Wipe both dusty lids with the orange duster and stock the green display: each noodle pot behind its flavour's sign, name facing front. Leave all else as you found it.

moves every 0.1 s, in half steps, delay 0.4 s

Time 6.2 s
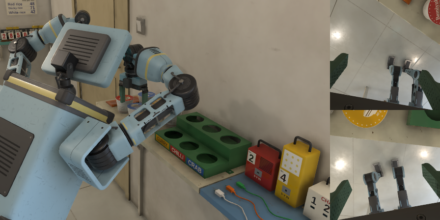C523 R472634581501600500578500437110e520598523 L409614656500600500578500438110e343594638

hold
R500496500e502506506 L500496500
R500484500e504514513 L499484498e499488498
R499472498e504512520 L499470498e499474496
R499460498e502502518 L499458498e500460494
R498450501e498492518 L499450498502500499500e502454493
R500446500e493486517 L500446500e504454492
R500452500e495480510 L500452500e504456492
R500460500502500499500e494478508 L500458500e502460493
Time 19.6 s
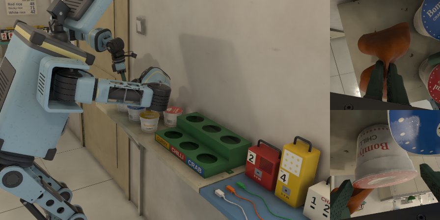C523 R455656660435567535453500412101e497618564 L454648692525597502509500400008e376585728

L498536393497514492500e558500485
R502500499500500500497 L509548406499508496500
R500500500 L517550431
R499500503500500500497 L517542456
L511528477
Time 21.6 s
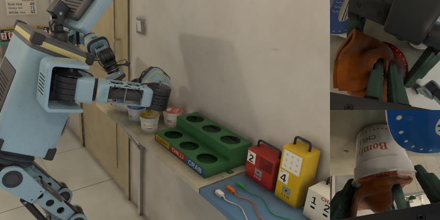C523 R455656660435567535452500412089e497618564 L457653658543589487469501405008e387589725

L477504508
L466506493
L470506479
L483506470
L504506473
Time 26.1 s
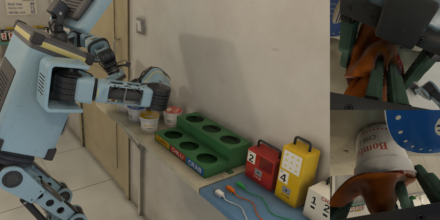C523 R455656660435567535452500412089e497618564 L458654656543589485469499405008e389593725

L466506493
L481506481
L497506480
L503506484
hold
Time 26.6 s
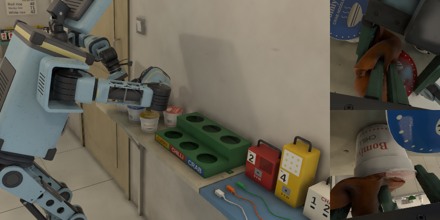C523 R455656660435567535452500412089e497618564 L458654661543589485469499405008e384594727

L499506498
hold
hold
R500500500500500500517
hold
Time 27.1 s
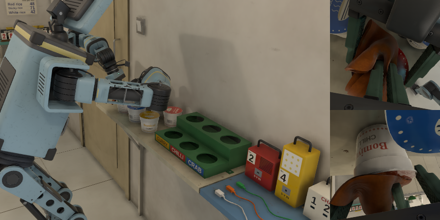C523 R455656660435567535452500412089e497618564 L457654658543589485469500405008e386594726

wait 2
R501496497 L500502500
R509480489 L498484501
R520468472 L497466503
R534468444 L497454503
R548478423e514484423 L497458503
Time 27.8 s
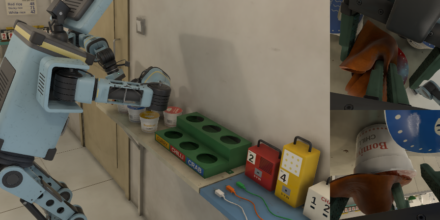C523 R455656660435567535452500412106e497618564 L457654658543589485469499405008e386594726

R553492414e510490416 L498476501
R552502415e505496416
R541506429500498500500
R528502452
R515500476
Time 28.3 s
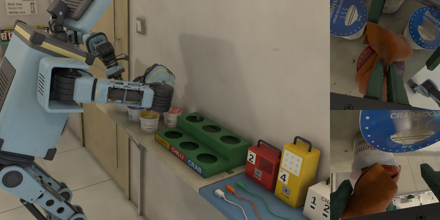C523 R462650649435568535452500412106e500614552 L456645659543589485469499405008e384589726

hold
hold
hold
hold
hold
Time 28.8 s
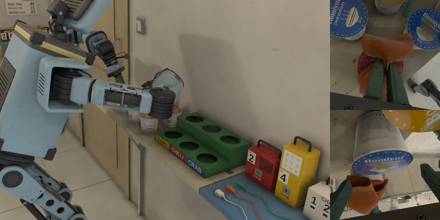C523 R472650633435567535453501412106e500614537 L456644659543589485469499405008e384589726

hold
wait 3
R500514500498500501497
R500528500 L501498502
R500530500 L496492512
R501524502500500500497 L496488512
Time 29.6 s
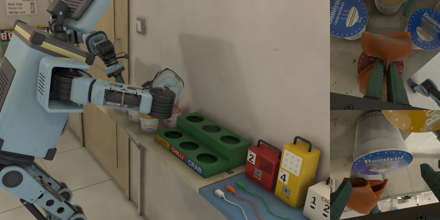C523 R472650633435567535453500412106e501614537 L456644659543589485469499405008e384589726

R501514502 L520490472e536486482
R500504500500502500497 L552498428502500499500e592480452
L568510401
R501500497500500500497 L568520401
L555532418
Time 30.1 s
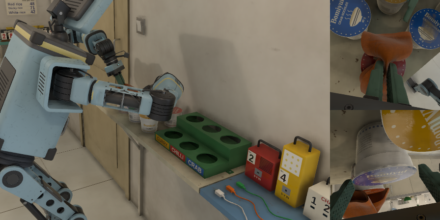C523 R472655633435568534453499412100e500616537 L455643660543589485469499405008e382588727

R498500501500500500497 L540542436
R500500500 L526538458
R500500500500500500497 L516526473
L507512489
R500500500500500500497 L501504497500500500500
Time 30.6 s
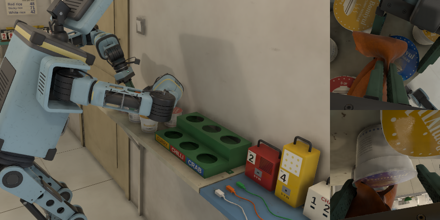C523 R472656633435568534453499412094e500617537 L471647638543589486469500405008e408588711

hold
R500500500500500500497
hold
L501502502
L510506505
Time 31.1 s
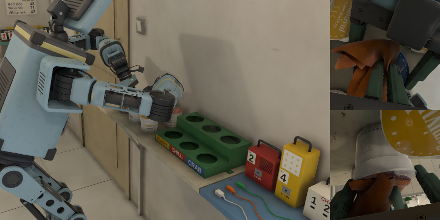C523 R472656633435568534453499412089e500617537 L475653631543589486469500405008e414591705

L516510509
L510510516
L496508520
L480506511
L467506496
L470506479
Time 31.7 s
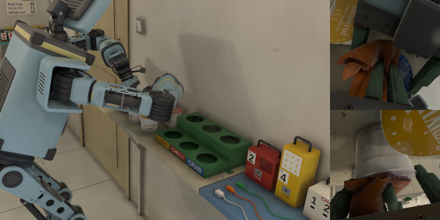C523 R472656633435568535453499412089e500617537 L477654633543589486469500405008e414592705

L481504468
L501504472
L520504483
L532504500
L535504516
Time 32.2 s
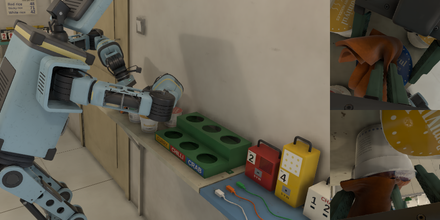C523 R472656633435568534453499412089e500617537 L472654632544589486469500405008e413592707

L524504528
L508504531
L486504522
L470504510
L464504493
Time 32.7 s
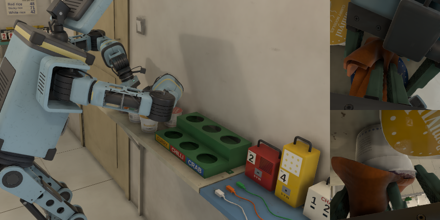C523 R472656633435568535453499412089e500617537 L478654631543589486469500405008e416593704

L467504477
L483504470
L501504472
L520504485
L533504497
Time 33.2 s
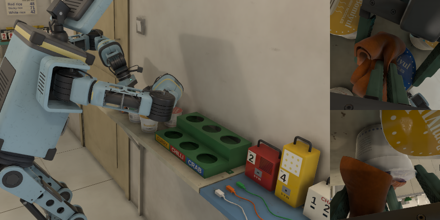C523 R472656633435568534453499412089e500617537 L473654634543589486469500405008e412593708

L535504516
L526504527
L506504530
L487504523
L471504508
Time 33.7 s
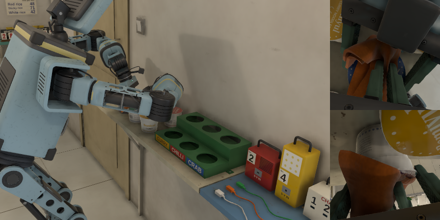C523 R472656633435568535453499412089e500617537 L476654630543589486469500405008e416593704

L464504493
L470504479
L482504470
L501504472
L521504480
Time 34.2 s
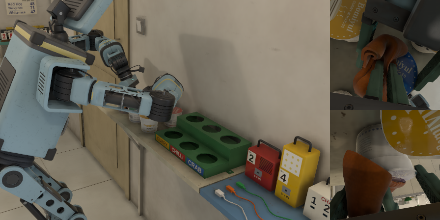C523 R472656633435568534453499412089e500617537 L474654634543589486469500405008e412593708

L533504497
L535504516
L522504528
L506504532
L486504522
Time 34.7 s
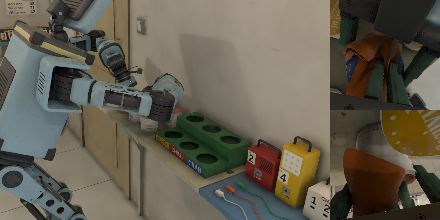C523 R472656633435568535453499412089e500617537 L474654629543589486469500405008e415593705

L472504510
L466504493
L467504477
L482504470
L501504470
